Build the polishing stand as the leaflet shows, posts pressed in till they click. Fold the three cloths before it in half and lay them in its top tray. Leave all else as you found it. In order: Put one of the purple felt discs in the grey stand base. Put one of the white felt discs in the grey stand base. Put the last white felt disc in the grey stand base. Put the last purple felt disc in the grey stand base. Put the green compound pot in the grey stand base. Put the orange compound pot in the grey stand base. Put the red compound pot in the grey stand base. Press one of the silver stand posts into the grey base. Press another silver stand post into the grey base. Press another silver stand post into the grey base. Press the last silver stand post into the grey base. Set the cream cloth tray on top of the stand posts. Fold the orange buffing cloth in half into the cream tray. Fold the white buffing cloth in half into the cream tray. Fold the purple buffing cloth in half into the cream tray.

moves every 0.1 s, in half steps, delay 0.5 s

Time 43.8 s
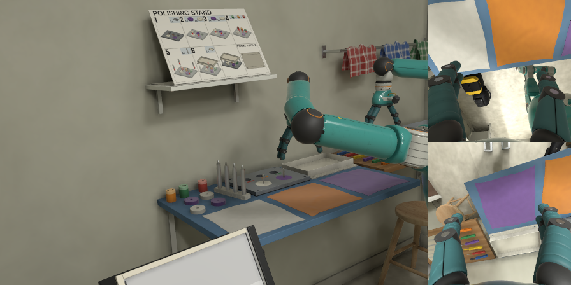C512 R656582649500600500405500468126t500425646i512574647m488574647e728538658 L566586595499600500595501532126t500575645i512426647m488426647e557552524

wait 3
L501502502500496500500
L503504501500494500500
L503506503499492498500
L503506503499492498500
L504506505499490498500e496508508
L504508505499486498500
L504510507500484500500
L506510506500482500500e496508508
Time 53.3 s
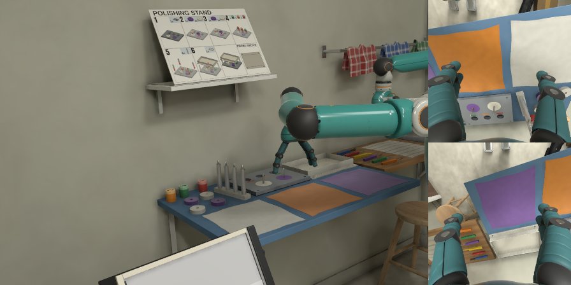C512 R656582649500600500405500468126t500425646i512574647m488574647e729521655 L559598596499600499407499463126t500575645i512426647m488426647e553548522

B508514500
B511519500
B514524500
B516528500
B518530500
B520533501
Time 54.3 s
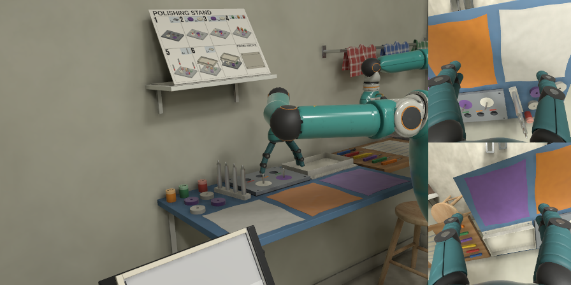C512 R643582651500600500405500468126t500425646i512574647m488574647e717521658 L547598599499600500407499463126t500575645i512426647m488426647e541548525

B520535500
B519533500
B517529501
B516526501
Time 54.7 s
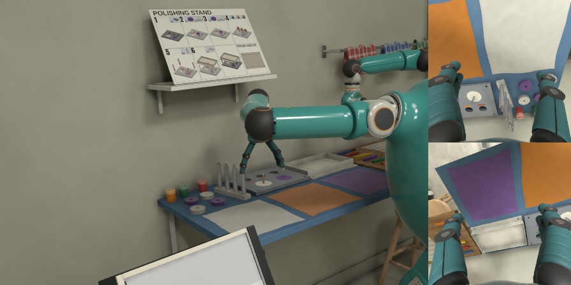C512 R623582655500600500405500468126t500425646i512574647m488574647e695521662 L527598603499600500407499463126t500575645i512426647m488426647e519548529

B513522500
B510517500
B507512500
B504506500
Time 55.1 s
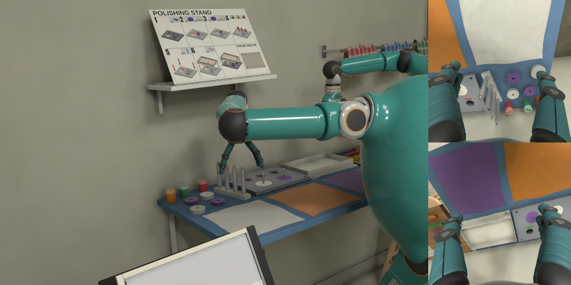C512 R608582658500600500405500468126t500425646i512574647m488574647e682521665 L512598605499600500407499463126t500575645i512426647m488426647e506548531

hold
hold
hold
hold
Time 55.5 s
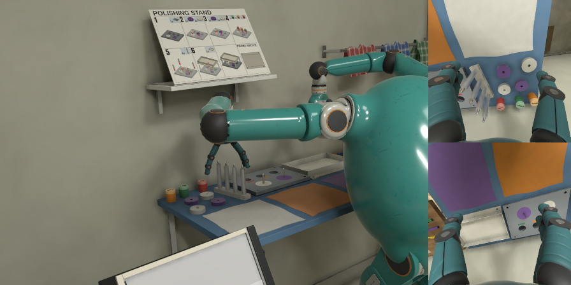C512 R597582660500600500405500468126t500425646i512574647m488574647e671521667 L501598608499600500407499463126t500575645i512426647m488426647e495548533

hold
R506502504500496500500 L499504503t500499500i500501500m500501500
R515504507500492500500 L498508505t500496500i500504500m500504500
R525506512500486500500 L494512508t500493503i500505502m500505502
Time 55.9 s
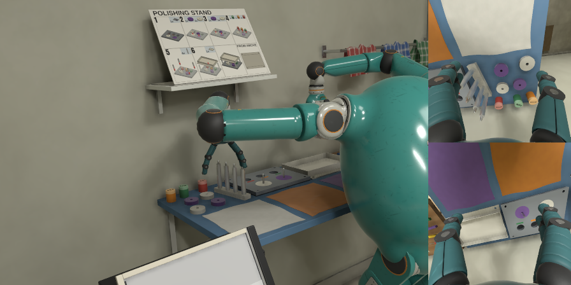C512 R596582660500600500405500468126t500425646i512574647m488574647e669521667 L499598608499600500407499463126t500575645i512426647m488426647e494548534

R533508516500482500500 L493516511t500497500i500503500m500503500
R543510521500478500500 L493522515500498500500t500497501i500503501m500503501
R549512526500474500500 L491526518t500489502i500509502m500509502
R554512528500472500500 L489528518t500498499i500503499m500503499
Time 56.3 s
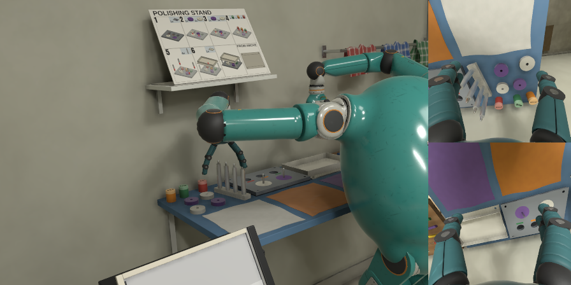C512 R596582661500600500406500467126t500425646i512574647m488574647e670521668 L499598608499600500407499463126t500575645i512426647m488426647e494548534

R553512526500472500500e554508503 L489528518t500496498i500505498m500505498
R551512527499472498500e549506500 L489526517500498500500t500501499i500498499m500498499
R551512527499472498500e551510500 L491528516t500490501i500507501m500507501
R553514526500472500500e554512498 L489528518t500498500i500504500m500504500
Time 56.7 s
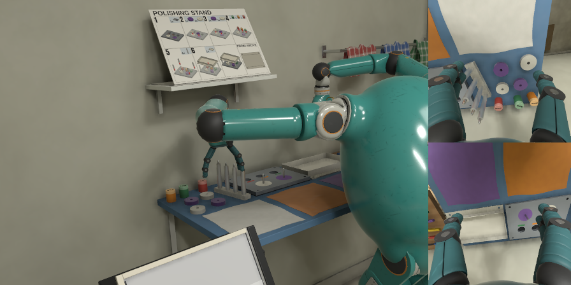C512 R603584664500600500411500455126t500425646i512574647m488574647e677523669 L498601610499600499407499462121t500570647i512431647m488431647e493548536

R551514527500470500500e549508496 L489528518502498499500t500495499i500507499m500507499
R551514527500472500500 L491526516t500500499i500499499m500499499
R551512527500472500500 L491526516t500490501i500506501m500506501
R551512525499474498500 L491526516t500498500i500504500m500504500
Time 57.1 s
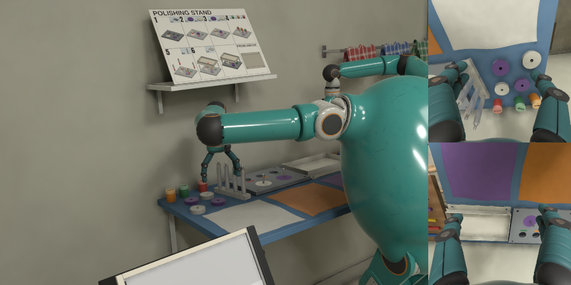C512 R614586670500600500422500437126t500425646i512574647m488574647e688525670 L495607614500600499408499461110t500564646i512437647m488437647e492553540

R546510524499474498500 L491524516500498500500t500492499i500508500m500508500
R539508521500478500500 L490522514t500500499i500500499m500500499
R533508516500482500500 L493516511t500490500i500507500m500507500
R523506511500488500500 L496512508t500500499i500504500m500504500
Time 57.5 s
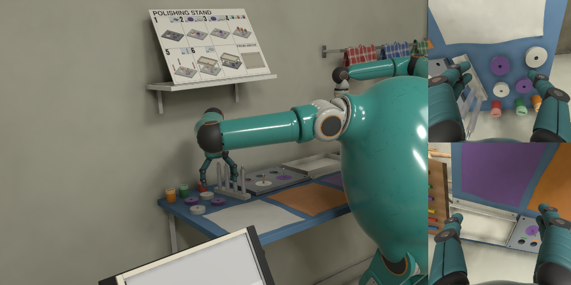C512 R626589675499600500438500422126t500425646i512574647m488574647e700527669 L493613618500600500408500460099t500559646i512442647m488442647e492559543

R513504506500494500500 L498506505t500499500
R505502502 Lt500500499i500502499m500502499
L500502500t500499500i500502500m500502500
L500502500t500487499i500511499m500511499
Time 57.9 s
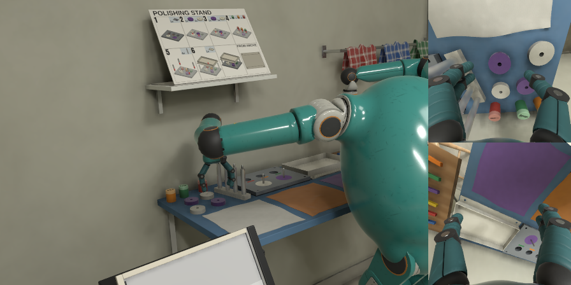C512 R636592681500600500455500411126t500425646i512574647m488574647e710530667 L491619621500600500409500459088t500552646i512447647m488447647e493564547

Lt500498500i500503500m500503500
Lt500501500i500498500m500498500
Li500495500m500495500
R500500500500498500500 L501498502
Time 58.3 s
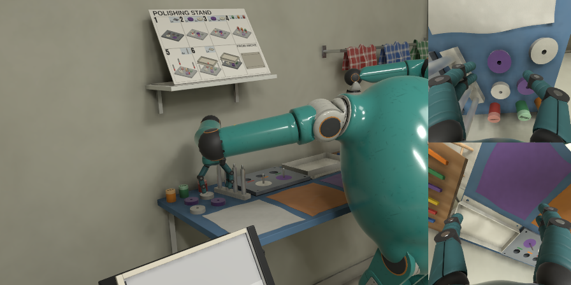C512 R639593682500600500459500409126t500425646i512574647m488574647e711530667 L490620622500600500409500459081t500550646i512452647m488452647e493565548

L504498505
L504498505
hold
hold
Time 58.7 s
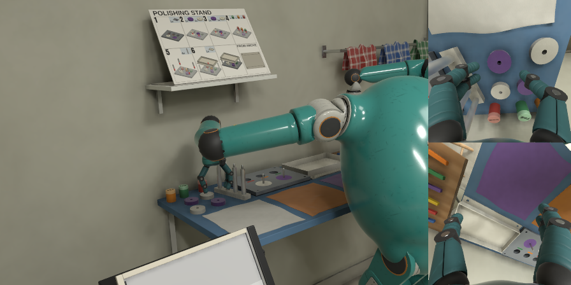C512 R639593682500600500459500409126t500425646i512574647m488574647e711530667 L490620622500600500409500459074t500546646i512455647m488455647e493565548

hold
hold
L500502500
L500504500
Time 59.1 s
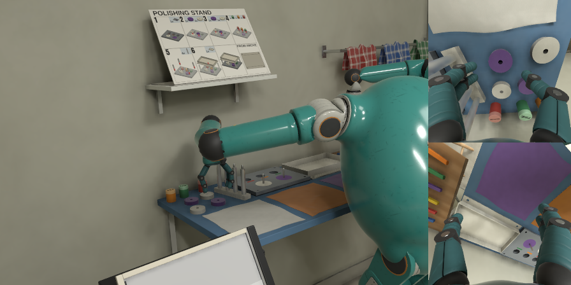C512 R639593682500600500459500409126t500425646i512574647m488574647e711530667 L491620623500600500409500459077t500548646i512453646m488453646e493565548

L500508500
L499510498
L499510498
L500510500
L500512500
L499512498t500499500i500501500m500501500
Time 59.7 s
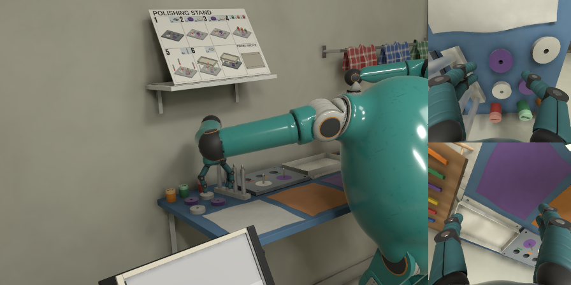C512 R639593682500600500459500409126t500425646i512574647m488574647e711530667 L491620623500600500409500459077t500548646i512453646m488453646e493565548

L499512498
L499510498
L500510500
L500512500i500501500m500501500
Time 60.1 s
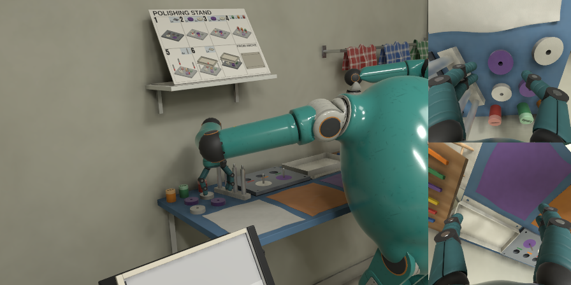C512 R639593682500600500459500409126t500425646i512574647m488574647e711530667 L491623623500600500409500459077t500548646i512453646m488453646e493566548

L500512500t500498500i500502500m500502500
L499512498t500494500i500505500m500505500
L499512498t500499500i500501500m500501500
L499512498500498500500t500501500i500499500m500499500
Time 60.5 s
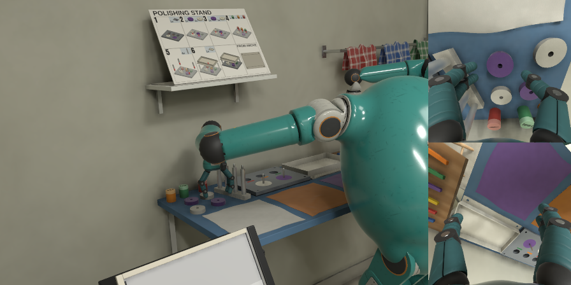C512 R639593682500600500459500409126t500425646i512574647m488574647e711530667 L490625622500600500409500459076t500547646i512454646m488454646e493567548

L500512500i500498500m500498500
L502512499i500499500m500499500
L502512499
L499510498
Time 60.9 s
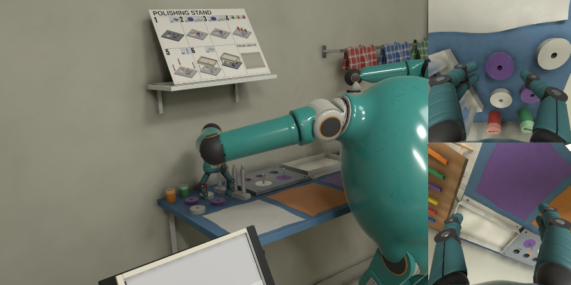C512 R639593682500600500459500409126t500425646i512574647m488574647e711530667 L490628622500600500409500459070t500544646i512457646m488457646e493568548

L497510499
L499512498
L500512500
L500510500
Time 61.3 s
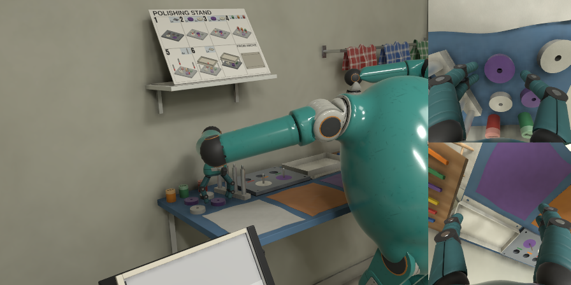C512 R639593682500600500459500409126t500425646i512574647m488574647e711530667 L491631622500600500409500458073t500546646i512455646m488455646e494570548

L500500500
Lt500499500
hold
hold
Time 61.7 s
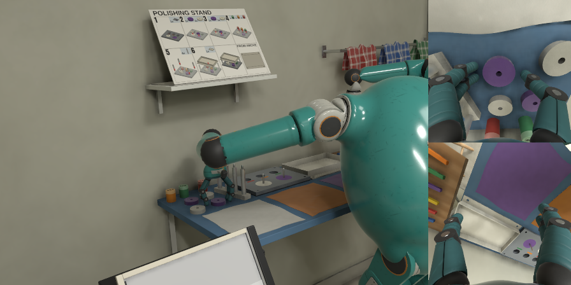C512 R639593682500600500459500409126t500425646i512574647m488574647e711530667 L490633622500600500409500459073t500546646i512455646m488455646e494571547

hold
hold
Lt500495500i500505500m500505500
L501498502
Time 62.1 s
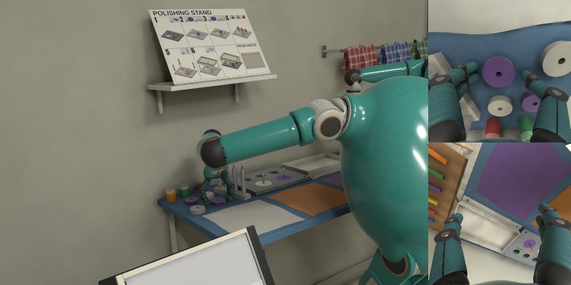C512 R639593682500600500459500409126t500425646i512574647m488574647e711530667 L490633622500600500409500458073t500546645i512455646m488455646e494571547

Lt500495500i500505500m500505500
Lt500495500i500505500m500505500
Lt500495500i500505500m500505500
Lt500495500i500505500m500505500
Lt500495500i500505500m500505500
Lt500495500i500505500m500505500
Lt500495500i500505500m500505500
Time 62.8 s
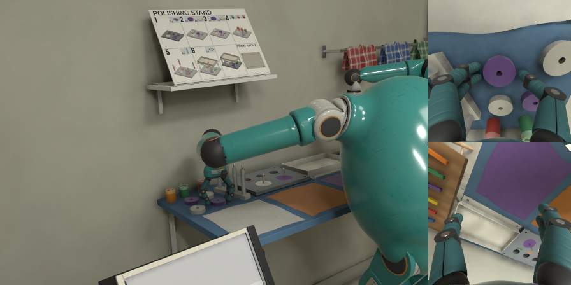C512 R639593682500600500459500409126t500425646i512574647m488574647e711530667 L490632622500600500409500459064t500541645i512460646m488460646e494571548

Lt500499500i500501500m500505500
Lt500501500m500505500
Lt500494499i500504500m500503500
Lt500486497i500509498m500507498
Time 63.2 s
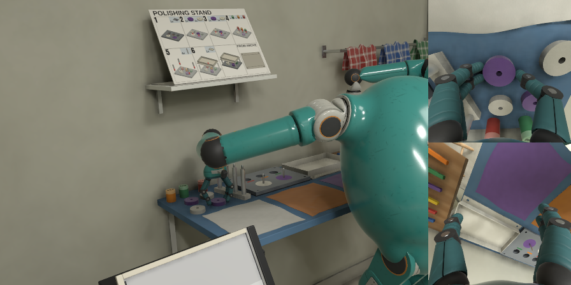C512 R639593682500600500459500409126t500425646i512574647m488574647e711530667 L490632622500600500409500459052t500535646i512466647m488466646e494571548

Lt500481495i500513497m500511497
hold
Lt500483495i500514497m500513497
Lt500484496
L500496500t500487497i500512498m500511498
L501486497t500488497i500510498m500510498
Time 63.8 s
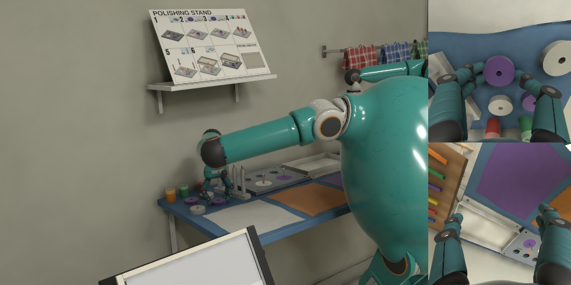C512 R639593682500600500459500409126t500425646i512574647m488574647e711530667 L490632622500600500409500459046t500532645i512468646m488469646e494571548

L501474497t500489498m500509499
L503460497t500490498i500509499m500508499
L514452491i500508499
L533454478t500490498m500507499
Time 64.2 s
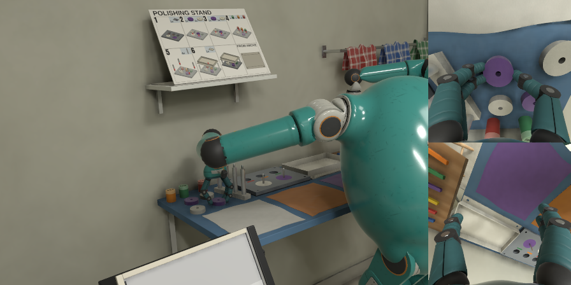C512 R639593682500600500459500409126t500425646i512574647m488574647e711530667 L490632622500600500409500459043t500530645i512469646m488471646e494571548

L550464468m500507498
L560476465t500491498
L564482465
L565486467
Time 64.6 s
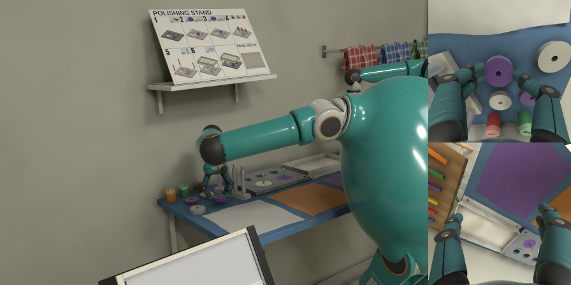C512 R639593682500600500459500409126t500425646i512574647m488574647e711530667 L491627621500600500409500459043t500530645i512469646m488471646e493568547

L567486473
L570486489
L572486507
L570488525
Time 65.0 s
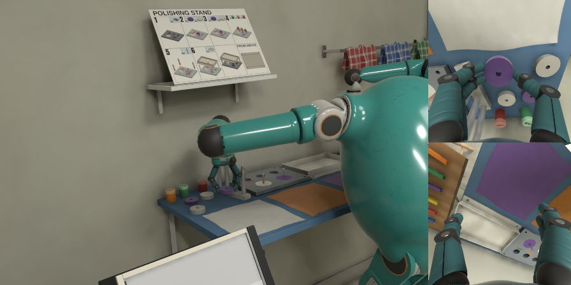C512 R639593682500600500459500409126t500425646i512574647m488574647e711530667 L501619616499600500409500459043t500531645i512469647m488471646e493560541

L565490537
L563490542
L564490544499502498500
L558492548e512522585
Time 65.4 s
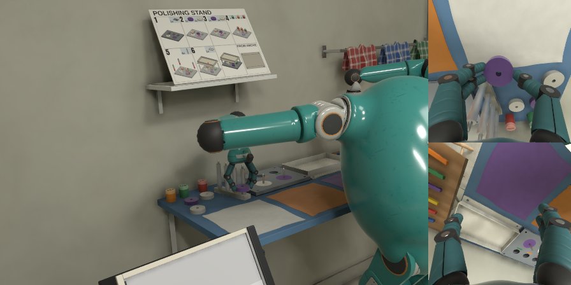C512 R639593682500600500459500409126t500425646i512574647m488574647e711530667 L515616610499600500409500459044t500531645i512469647m488471646e493557539

L554494553e514506584
L547496558500502500500e516498583
L540498562500504500500e521506580
L533500567500504500500e524502576
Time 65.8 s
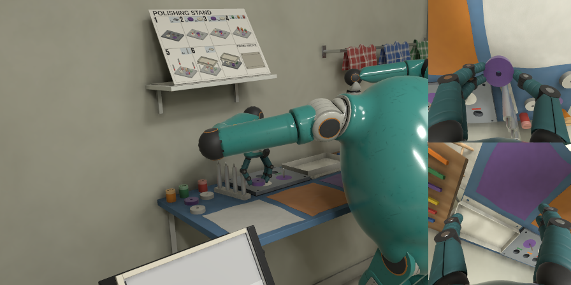C512 R639593682500600500459500409126t500425646i512574647m488574647e711530667 L530614617500600500409500458044t500531645i512469647m488471646e493566553

L530498570500504500500e526492571
L530500570500504500500e529498568
L529502568502504499500
L529502568502504499500
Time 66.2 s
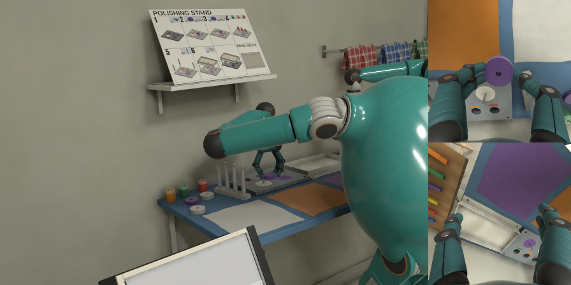C512 R639593682500600500459500409126t500425646i512574647m488574647e711531667 L542613630500600500408500460044t500531645i512469647m488471646e497570575

L528498571503504501500
L530500570501504502500
L529502568500504500500
L527502567502504499500
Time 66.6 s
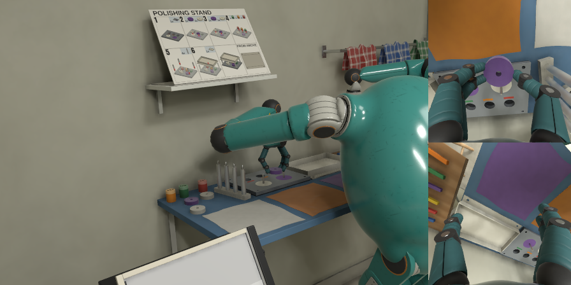C512 R639593682500600500459500409126t500425646i512574647m488574647e711530667 L548613643500600499408500462044t500531645i512469647m488471646e502569587

L524500559502504499500
L521500550
L517500537501502502500
L510500524
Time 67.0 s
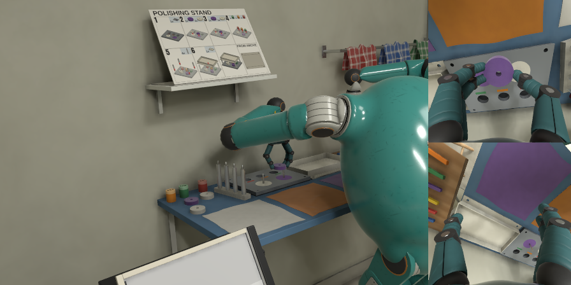C512 R639593682500600500459500409126t500425646i512574647m488574647e711530667 L554613658500600499407500465044t500531645i512469647m488471646e511570601

L505500513502502499500
hold
L501500502
hold
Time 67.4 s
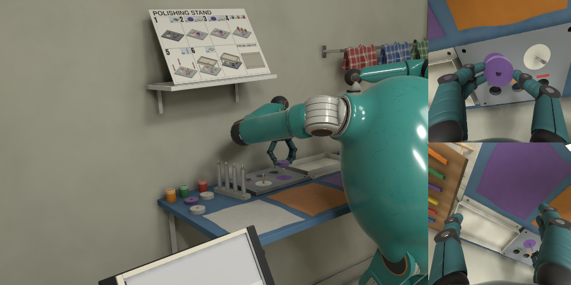C512 R639593682500600500459500409126t500425646i512574647m488574647e711530667 L560613671500600499406500467044t500531645i512469647m488471646e519569611

hold
L499502498
L497506499
L496510499
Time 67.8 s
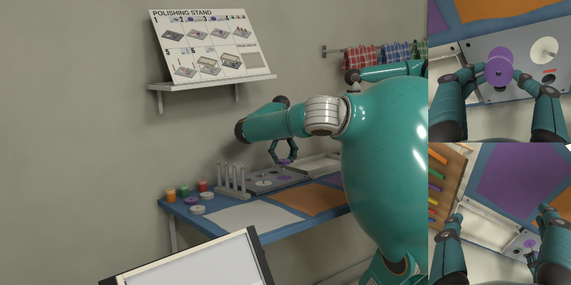C512 R639593682500600500459500409126t500425646i512574647m488574647e711530667 L561613675500600500405500468044t500531645i512469647m488471646e522569613

L496512499
L497510499
L497510499
L497512499
L500512500
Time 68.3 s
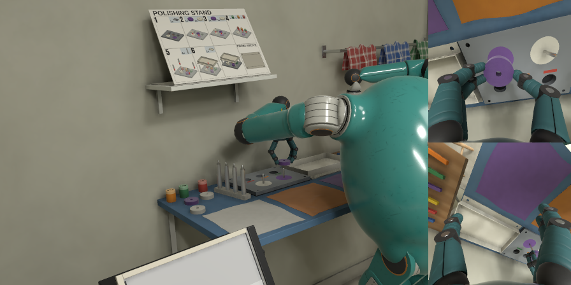C512 R639593682500600500459500409126t500425646i512574647m488574647e711530667 L561614675500600500405500468044t500531645i512469647m488471646e522569613

L500510500
L500512500
L500512500
L502512499
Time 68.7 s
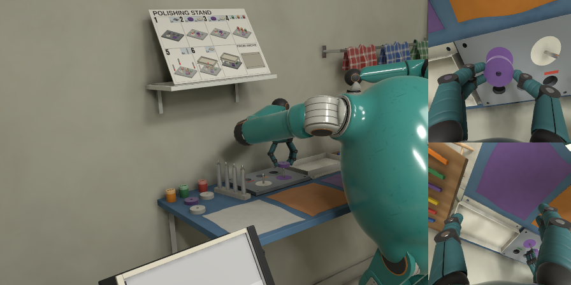C512 R639593682500600500459500409126t500425646i512574647m488574647e711530667 L560616674500600500405500468044t500531645i512469647m488471646e522570612

L500512500
L500512500
L500510500
L500510500
